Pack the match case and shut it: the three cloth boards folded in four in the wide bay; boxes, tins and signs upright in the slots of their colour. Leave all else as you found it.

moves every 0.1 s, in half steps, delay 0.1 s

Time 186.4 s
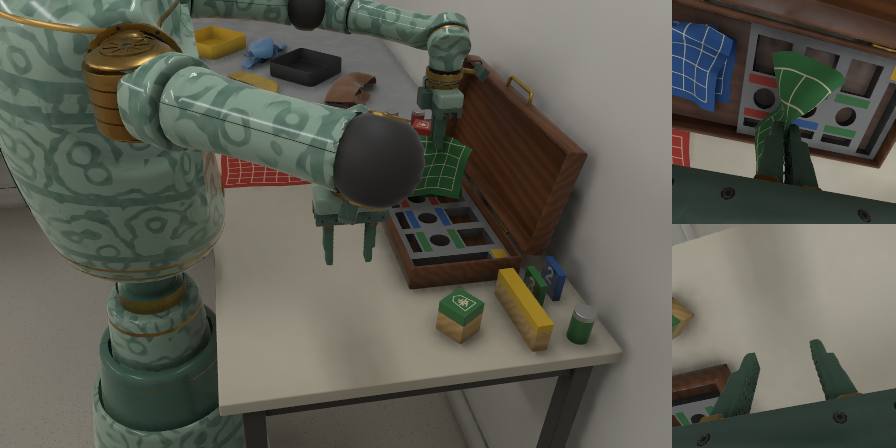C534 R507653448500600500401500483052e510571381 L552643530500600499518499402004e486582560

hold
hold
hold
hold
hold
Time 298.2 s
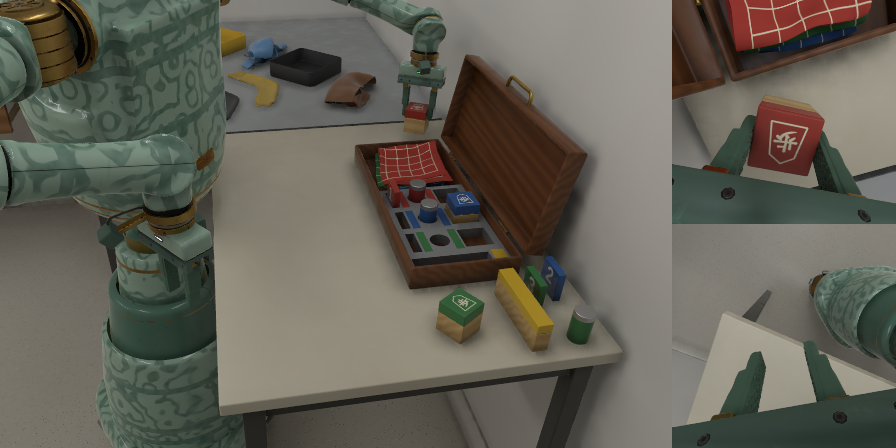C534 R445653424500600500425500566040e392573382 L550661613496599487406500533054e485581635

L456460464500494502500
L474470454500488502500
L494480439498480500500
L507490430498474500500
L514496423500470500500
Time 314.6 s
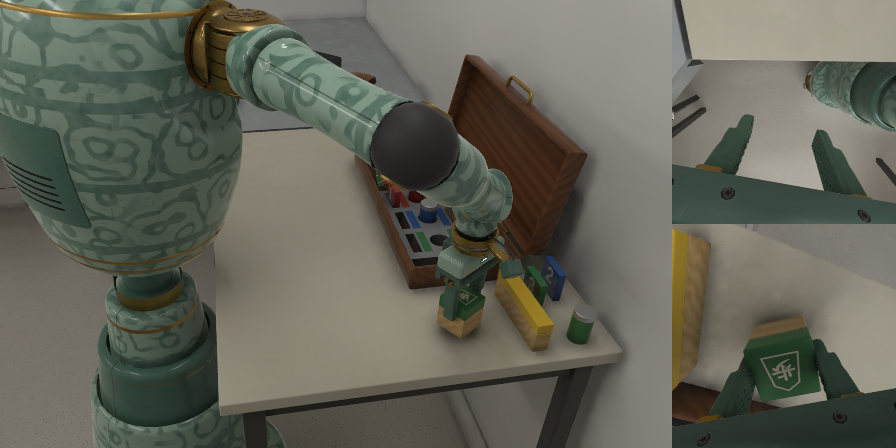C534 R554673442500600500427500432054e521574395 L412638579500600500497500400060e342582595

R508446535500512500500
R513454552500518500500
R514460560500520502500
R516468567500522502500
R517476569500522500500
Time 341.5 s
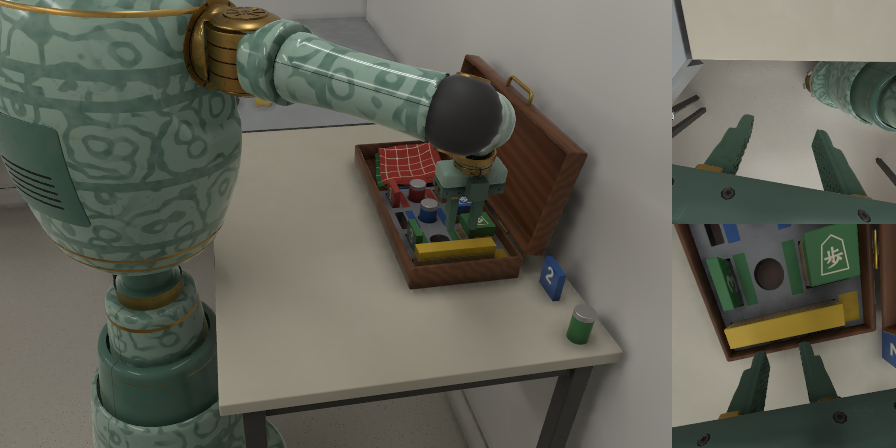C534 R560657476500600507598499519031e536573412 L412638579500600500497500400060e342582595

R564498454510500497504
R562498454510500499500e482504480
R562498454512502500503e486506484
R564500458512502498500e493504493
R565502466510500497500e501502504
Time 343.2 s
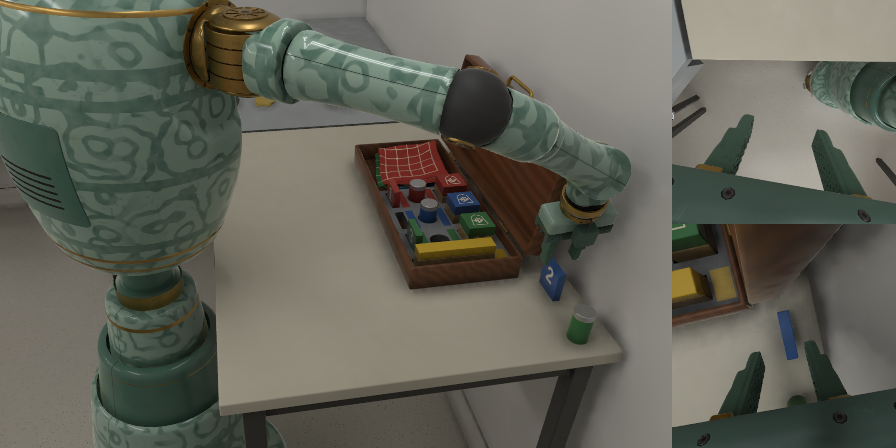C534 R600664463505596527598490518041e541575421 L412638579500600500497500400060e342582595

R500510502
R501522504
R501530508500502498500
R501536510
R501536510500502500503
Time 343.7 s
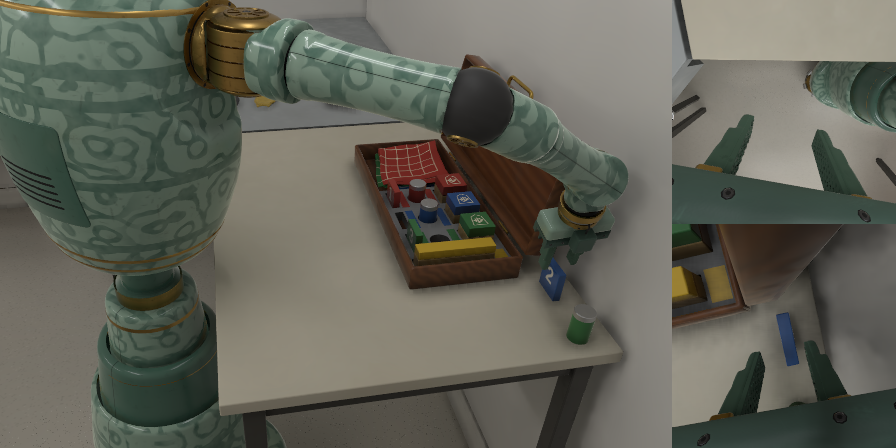C534 R600669465505596527598490517041e543576425 L412638579500600500497500400060e342582595

R501536510
R501534508500500500496
R501526506
R501516504
hold
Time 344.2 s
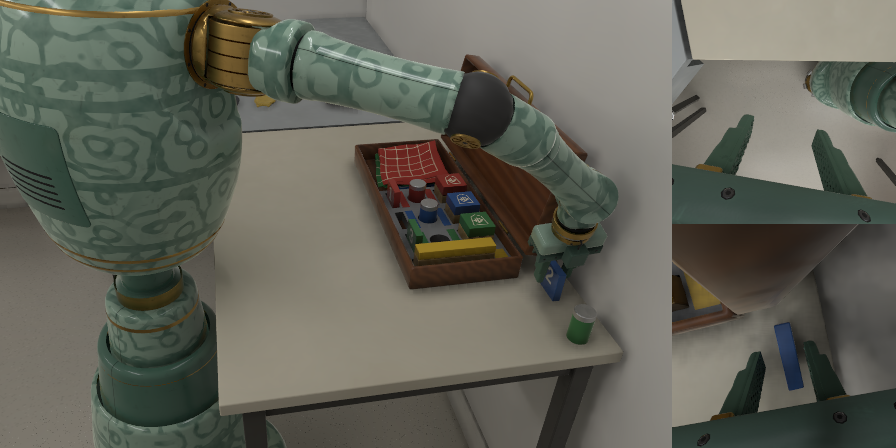C534 R600677467505596527598490517041e544579431 L412638579500600500497500400060e342582595

R500502500
hold
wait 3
R500498500500500500480
hold
hold
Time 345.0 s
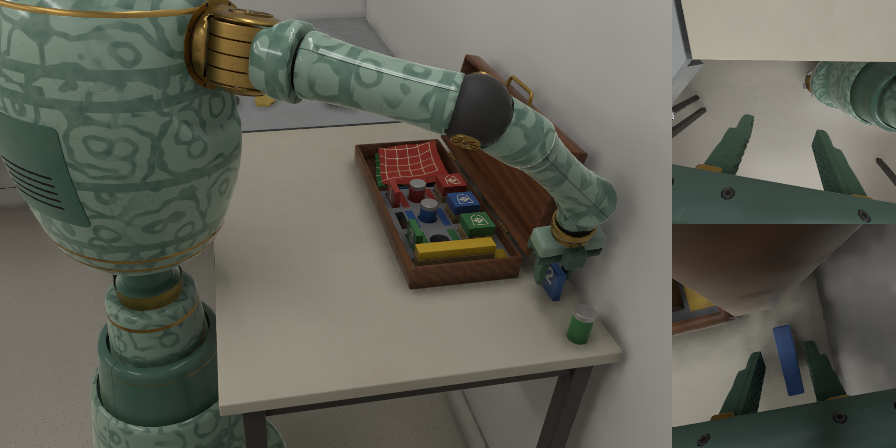C534 R601678467505596527598490517036e545580432 L412638579500600500497500400060e342582595

hold
hold
hold
R498500500500500500480
hold
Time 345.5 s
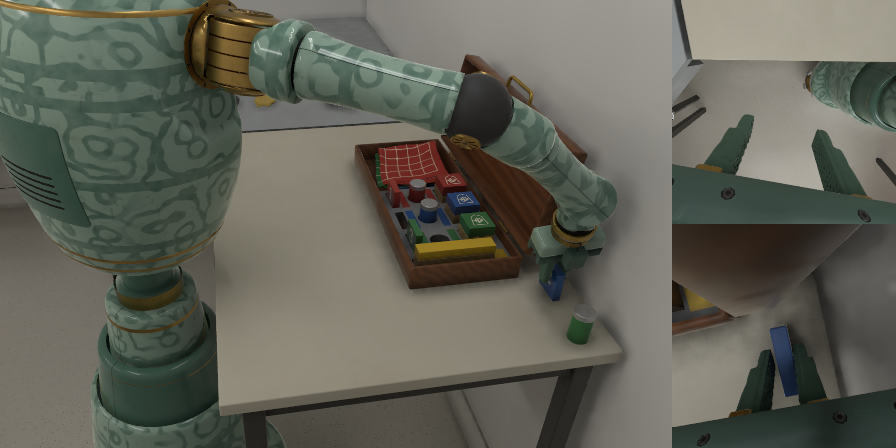C534 R601678467505596527598490517020e545580432 L412638579500600500497500400060e342582595

hold
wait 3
R499488496
R497474492
R490452485
R480436479
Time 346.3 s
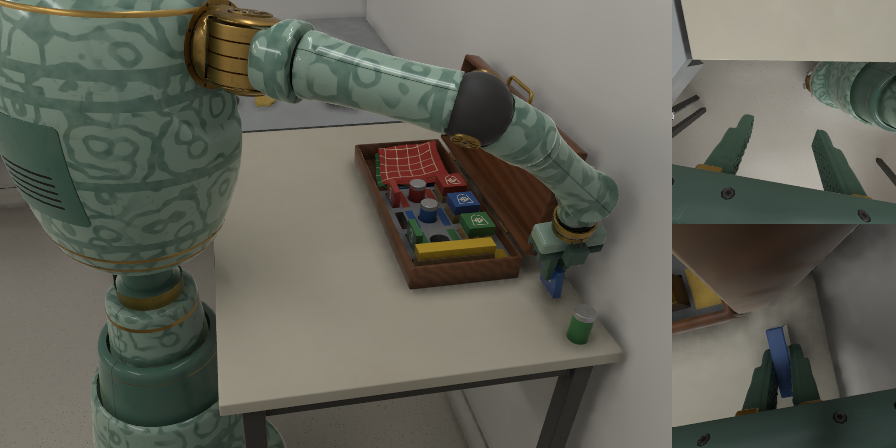C534 R600673465505596527598490517014e543577427 L412638579500600500497500400060e342582595

R462432479499498504500
R448436481499498506500
R436442484499498508500
R431448487499498510500
R431460503499498510500
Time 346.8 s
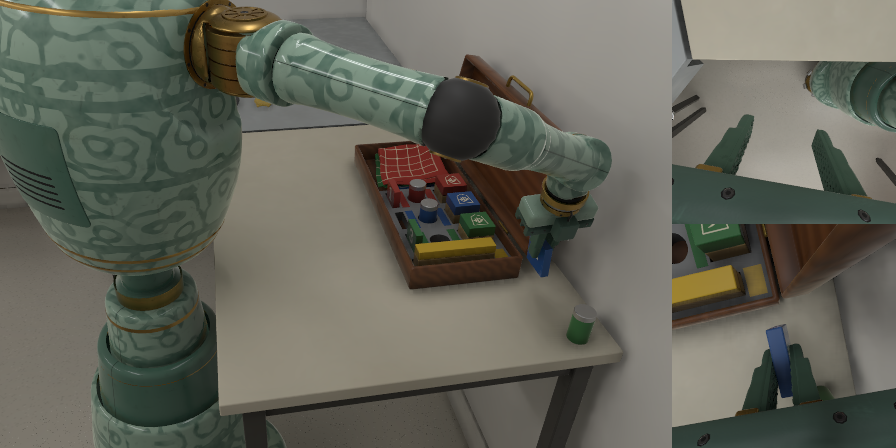C534 R588658461502596527598493517014e535574411 L412638579500600500497500400060e342582595

R434472524
R436486546
R438494559499498504500
R437498562
R439498563499500504500
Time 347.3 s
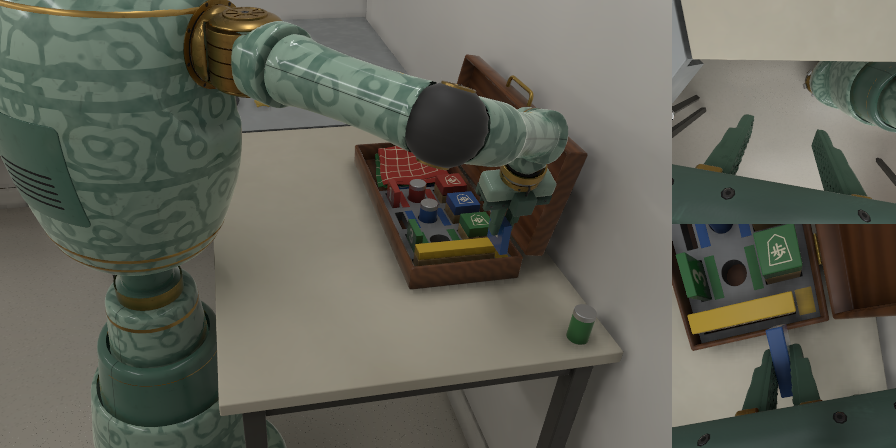C534 R572654471498597526598497518014e531573405 L412638579500600500497500400060e342582595

R437498562
R439498563500500502500
R439498563
R439498563500498502500
R439498563
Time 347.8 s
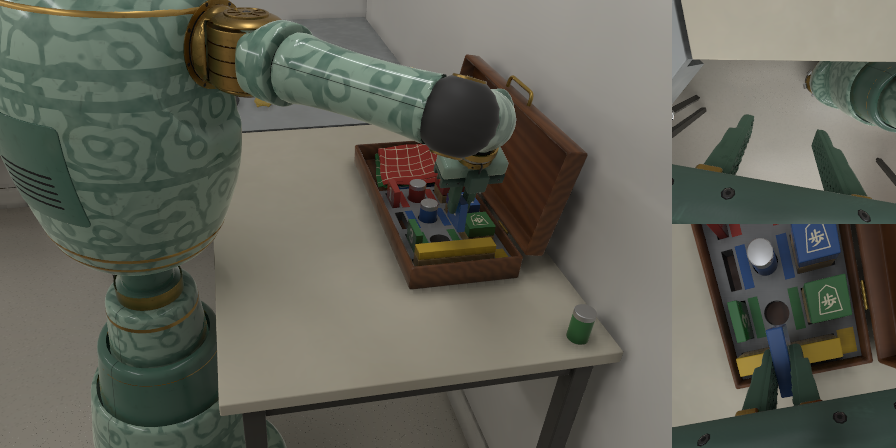C534 R556653488497597526598499518014e535573410 L412638579500600500497500400060e342582595

R441498563500500502500
R443504565
R447510566500500502500
R453520565
R464532562e527506572
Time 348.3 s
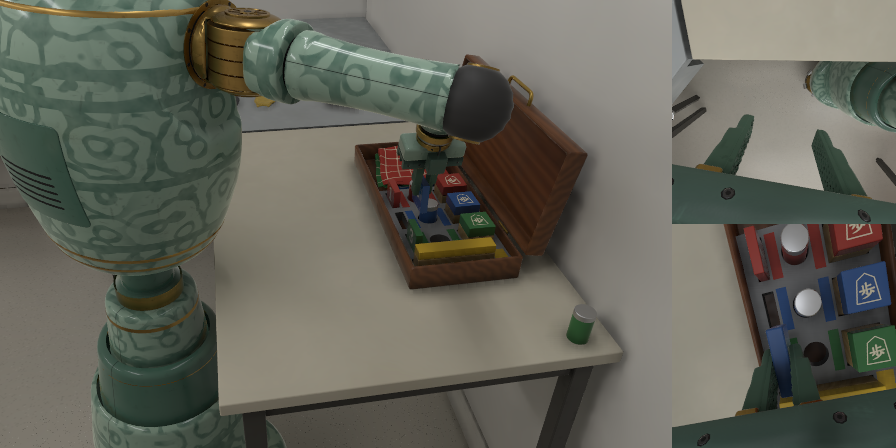C534 R542655505495597525598500518014e542574423 L412638579500600500497500400060e342582595

R476546547
R486554530
R493550511
R498534502
R498516500
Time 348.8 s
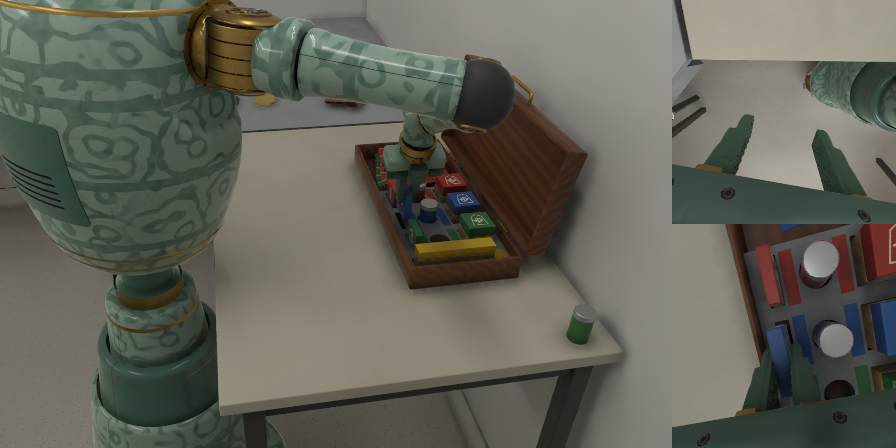C534 R537667514495597526598500519013e547577438 L412638579500600500496500400060e342582595

R500504500
hold
hold
R502502498
R502504498500500498500
R500506500
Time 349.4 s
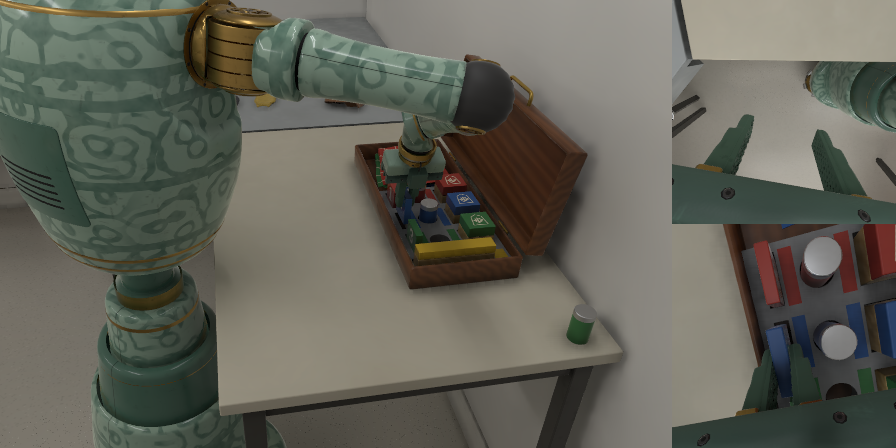C534 R537668514495597526598500519013e547578438 L412638579500600500497500400060e342582595

R500508500
R500512500
R500516500
R500520500
R500522500
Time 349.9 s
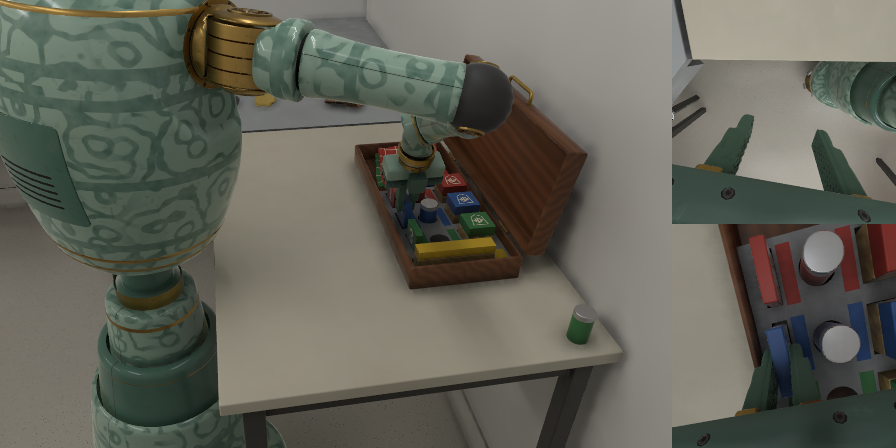C534 R538672514496597526598499519013e547580440 L412638579500600500497500400060e342582595

R500518500
R498514500
hold
hold
hold
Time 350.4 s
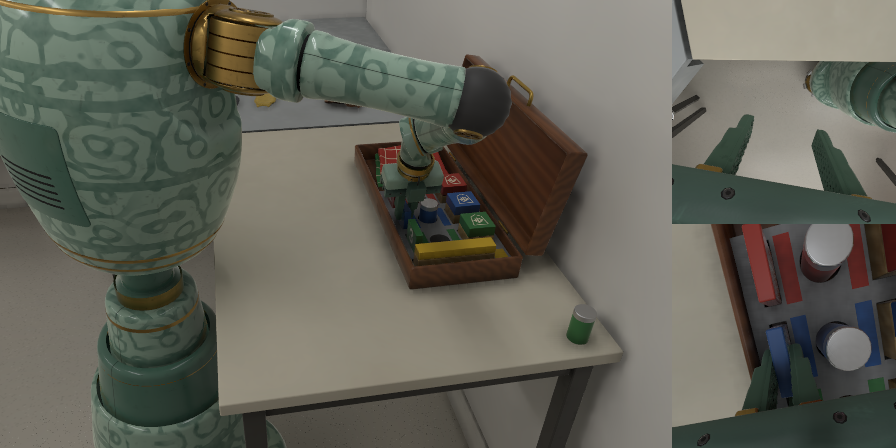C534 R538676514496597526598499519013e547581441 L412638579500600500497500400060e342582595

hold
R500500498500500500515
R500500498500500500508
hold
R500498500
hold
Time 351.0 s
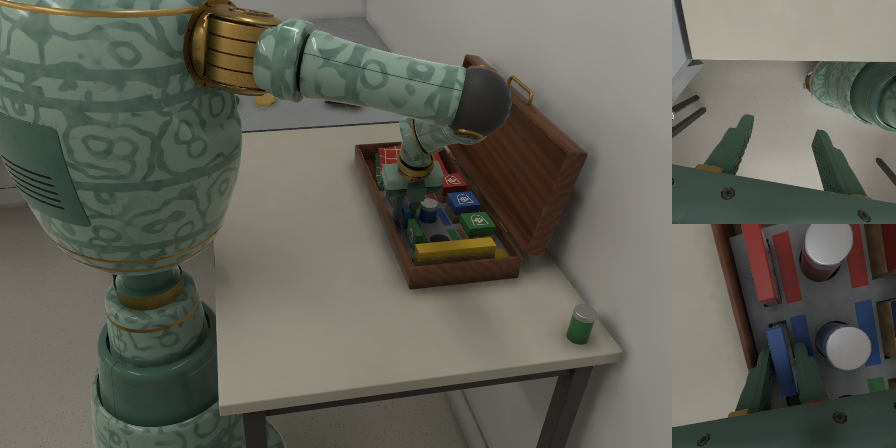C534 R538675514496597526598499519021e547581441 L412638579500600500497500400060e342582595

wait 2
R500488498
R501472494
R506450487
R511434477500500500505
R524436459496500499500
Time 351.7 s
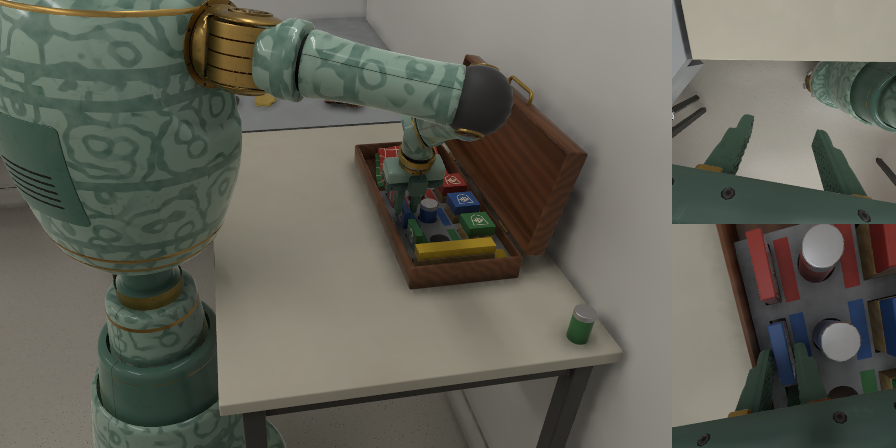C534 R538670513496597526598499519021e546579438 L412638579500600500497500400060e342582595

R536448440492500501504
R545462429490500501500
R550474426490500499504
R556486423492500497500
R559496421492500497504
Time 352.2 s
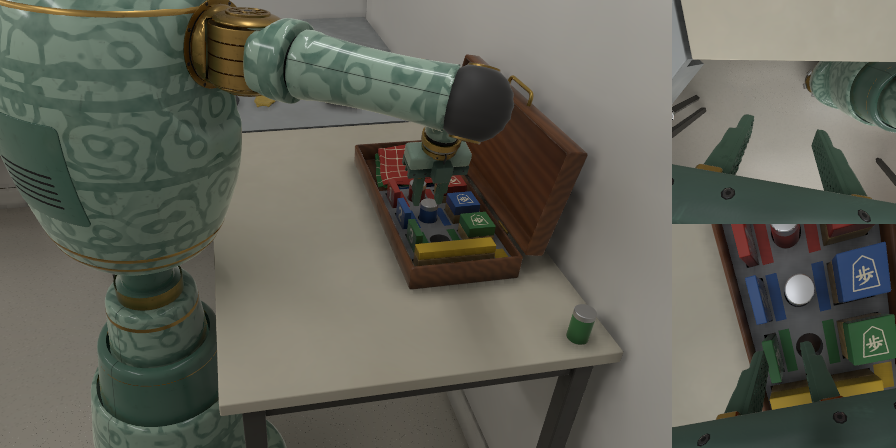C534 R547658498496598520598500518034e541574422 L412638579500600500497500400060e342582595

R559500421492500497500
R558500425492500497504
R560500423493500495500e476500467
R558500423493500495503e478502471
R558500423495500495500e479500475
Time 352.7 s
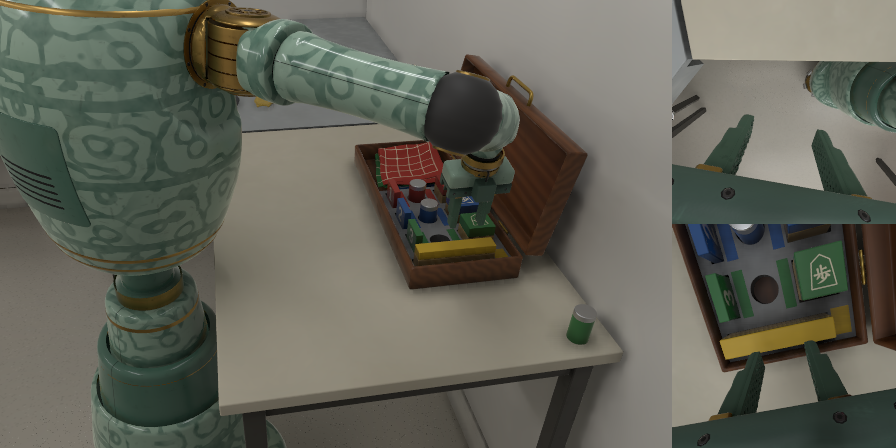C534 R563657478499599514598498519042e535573411 L412638579500600500497500400060e342582595

R558500423494500497504e484498482
R561500421492502497500e488500484
R558500425493502495504e489502489
R560500425493500495500
R560502425493500495500
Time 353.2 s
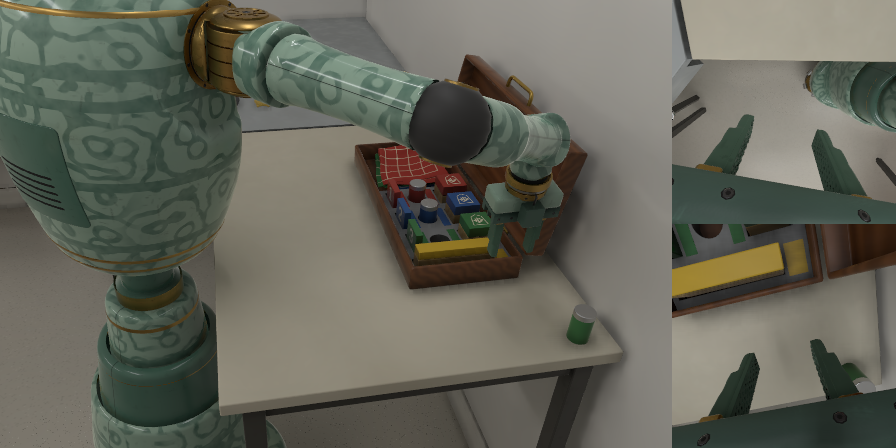C534 R579657456502600508598496518053e531573405 L412638579500600500497500400060e342582595

R565508434495500495500
R572516443495500495504
R575524453495500495500
R571526463
R556520475497502496500
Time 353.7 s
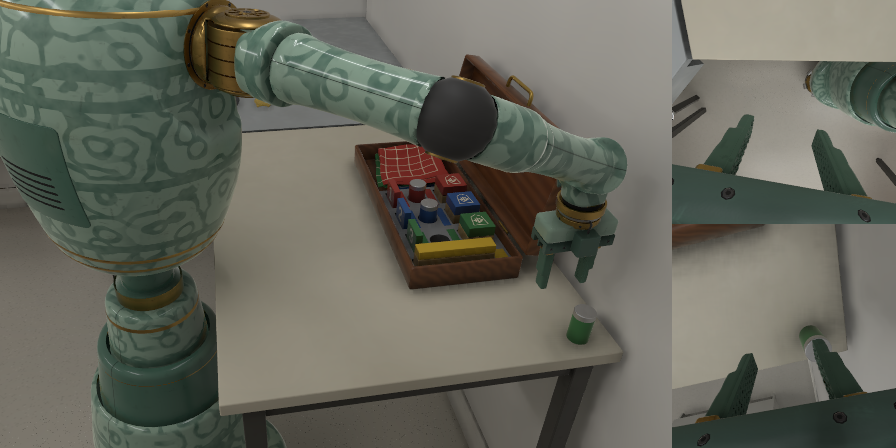C534 R597661440505600503598494519057e536574413 L412638579500600500497500400060e342582595

R537512483
R517506492
R506502497498500498504
hold
R500500500500500500497
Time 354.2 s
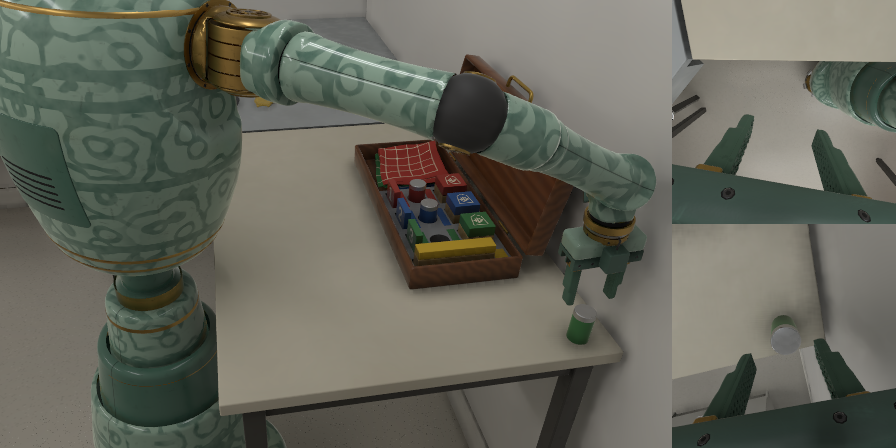C534 R604663437507600501598493518061e539575417 L412638579500600500497500400060e342582595

hold
hold
R498498500
hold
hold
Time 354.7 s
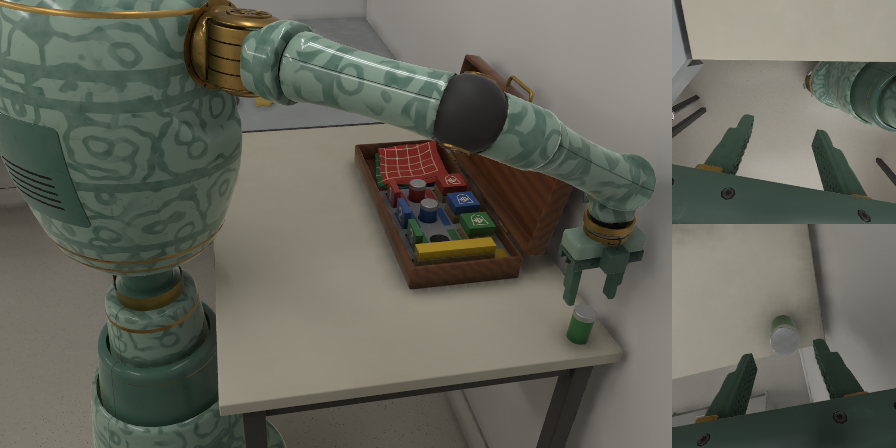C534 R603663437507600501598493518058e539575417 L412638579500600500497500400060e342582595

R500506500
R500516500500500500503
R502532500
R502544500500500500494
R502550500
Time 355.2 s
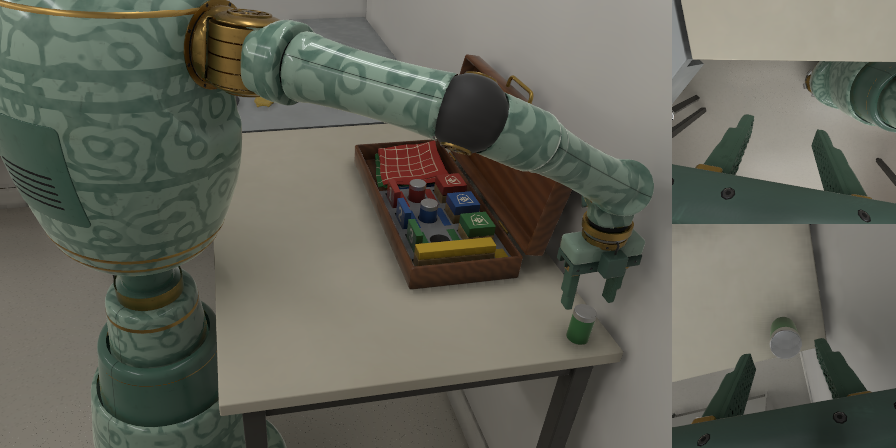C534 R604667437507600501598493518061e540576419 L412638579500600500497500400060e342582595

R502548500
R502536500e510514530
R500522500e507506521
R500508500
hold
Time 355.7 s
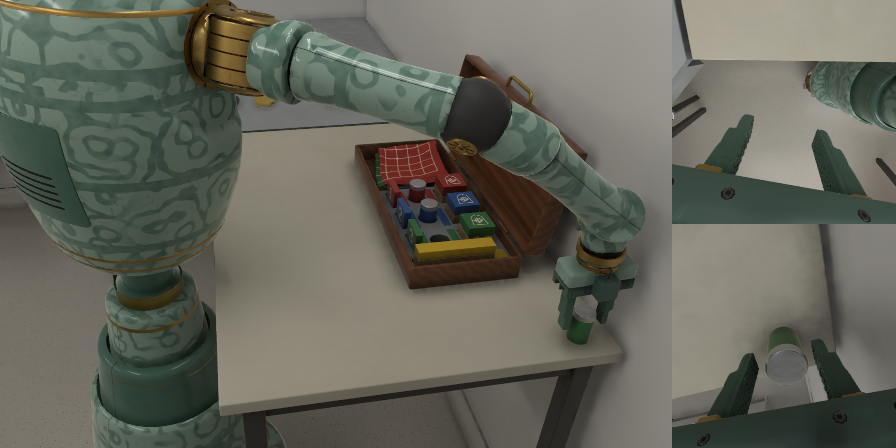C534 R604677437506600501598493518055e543580427 L412638579500600500497500400060e342582595

hold
hold
R500500500
R500500500500500500460
R500500500500500500460
R500498500500500500460
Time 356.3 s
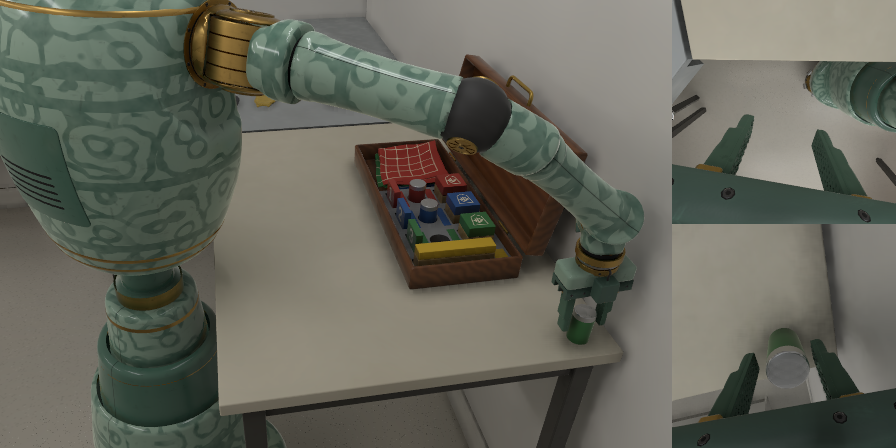C534 R604678437507600501598493518038e543580427 L412638579500600500497500400060e342582595

R500498500500500500490
R500500500500500500490
R500500498500500500490
hold
hold
hold
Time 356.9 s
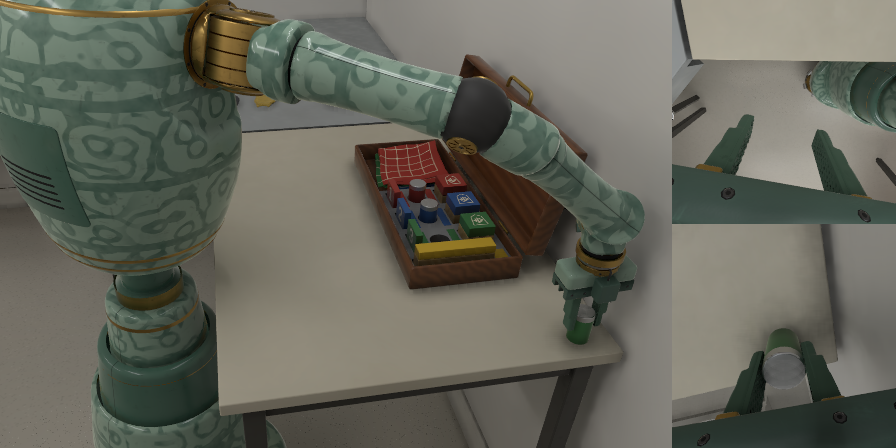C534 R604678437506600501598493518035e543580428 L412638579500600500497500400060e342582595

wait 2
R496488499
R494474499
R486452502
R475438507
R459438517500500502500
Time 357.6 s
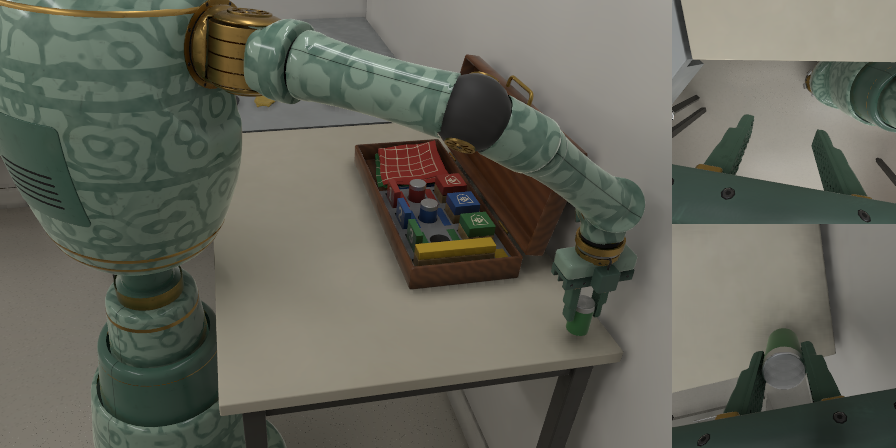C534 R601669437507600501598493518035e540575419 L412638579500600500497500400060e342582595

R446448527499500504500
R439454534499500504500
R435458538499500504500
R434462542499500504500
R436466546499500506500
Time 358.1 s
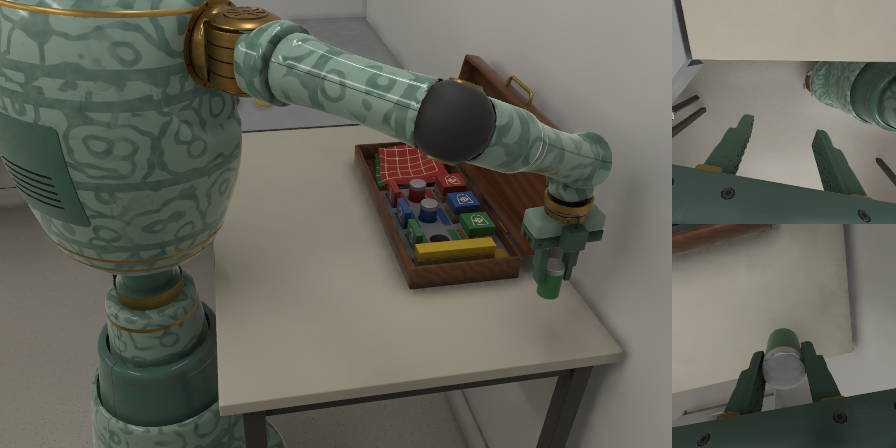C534 R586658446505600501598495518035e532573406 L412638579500600500497500400060e342582595

R442476555
R449488566
R452496572499498504500
R452498574
R452496572499500504500
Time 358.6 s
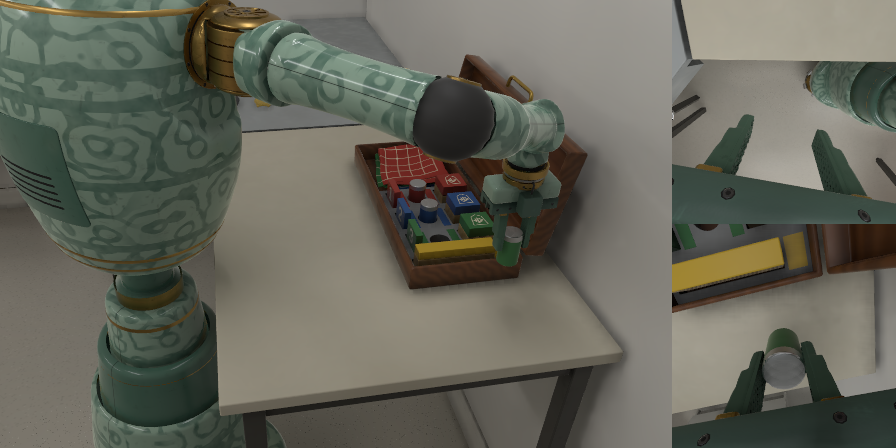C534 R575655461502600500598498519035e533572407 L412638579500600500497500400060e342582595

R452496572
R454498573
R454498573500500502500
R454500575499500504500
R457506571
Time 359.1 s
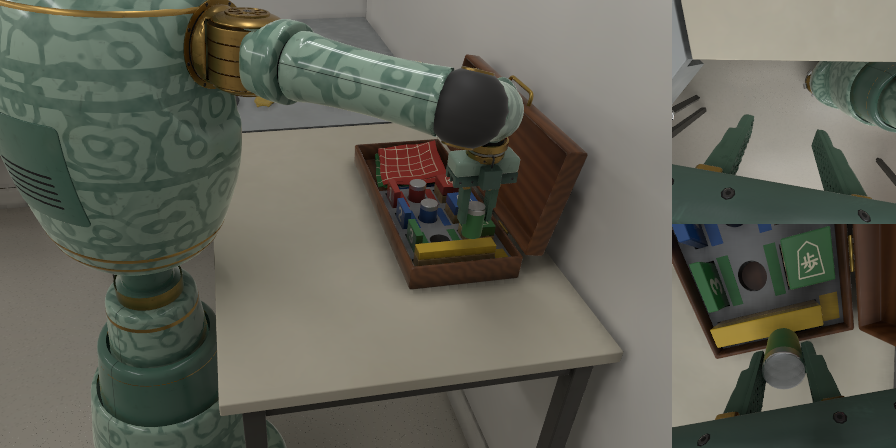C534 R563654481501600500598499518035e539573417 L412638579500600500497500400060e342582595

R461518568
R466530562
R476546545
R486556526
R494550511
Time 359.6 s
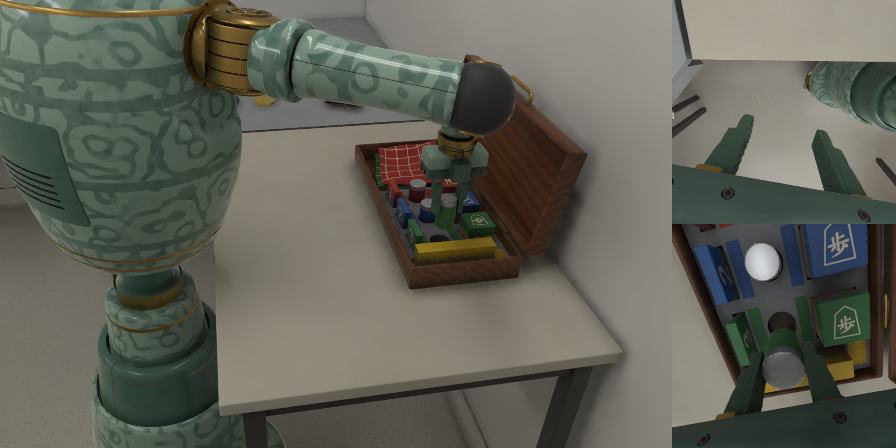C534 R555662496500600500598500518035e545576431 L412638579500600500496500400060e342582595

R498534504
R500516500
hold
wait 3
R500500498
R500504498
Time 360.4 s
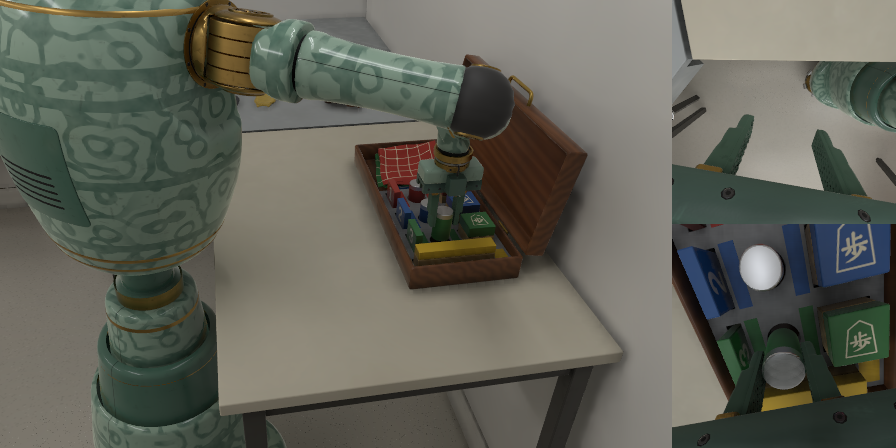C534 R555668497500600500598500518035e546579435 L412638579500600500497500400060e342582595

R500506498
R500508500
R500512500
R500518500
R500520500
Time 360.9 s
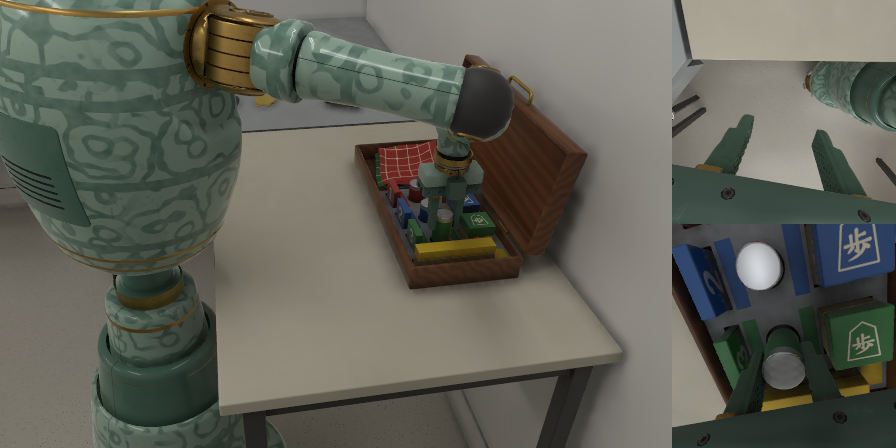C534 R555671497500600500598500518035e546580436 L412638579500600500497500400060e342582595

R498522500e503500510
R498518500
R500514500
hold
hold
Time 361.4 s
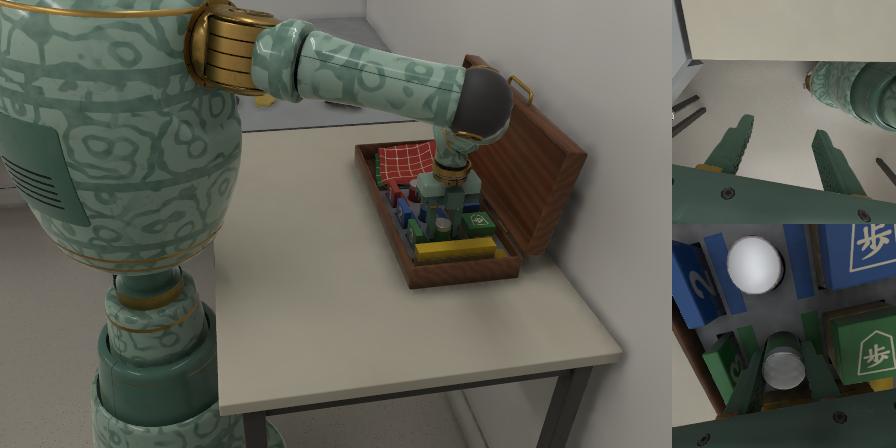C534 R555676497500600500598500518035e546580438 L412638579500600500497500400060e342582595

hold
hold
R500500500500500500514
R500500500500500500508
hold
hold
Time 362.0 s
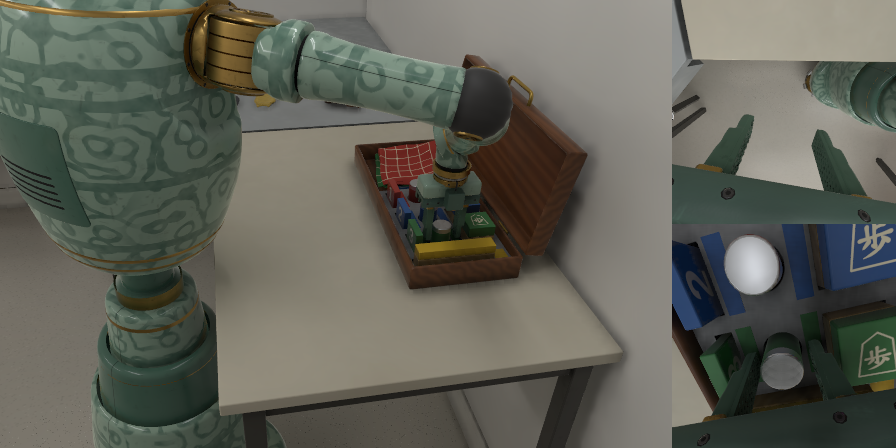C534 R555676497500600500598500518043e546580438 L412638579500600500497500400060e342582595

hold
hold
R498486498
R498470498
R500450500
R500438502500496500500
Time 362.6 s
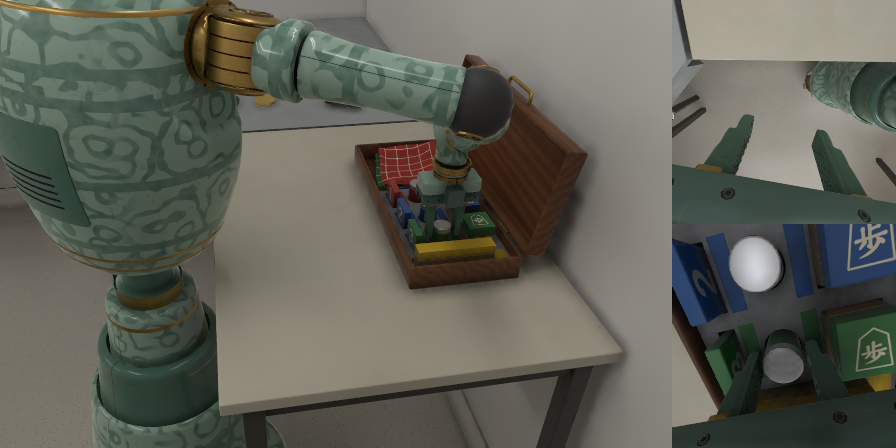C534 R555673497500600500598500518043e546579436 L412638579500600500497500400060e342582595

R499440504500484498500
R498450504501472496503
R497458506501464496500
R497464508502462496495
R497466508502462496500
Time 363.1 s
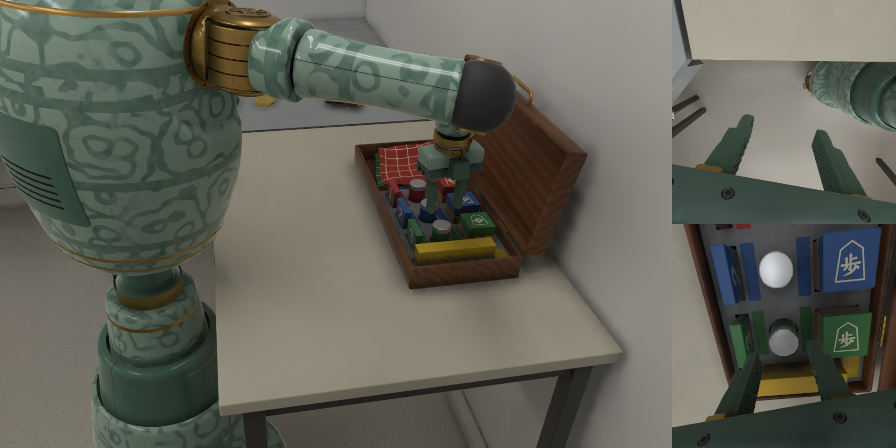C534 R554658498502600501592498538046e545575431 L412638579500600500497500400060e342582595

R497466508501464496500
R497466508501464496500
R497466510502462496500
R497468510502462496500
R497466510500464498503
